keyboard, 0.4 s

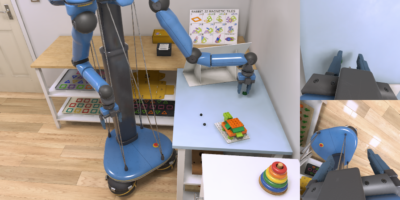R -270 981 1090, 0 100 0, -83 0 -56, 94. L 534 926 1279, 0 100 0, -100 0 6, 42. Base. Camera 1756, -3 60 80, 100 5 0

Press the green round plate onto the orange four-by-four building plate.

L> d35 f10 w54 e4
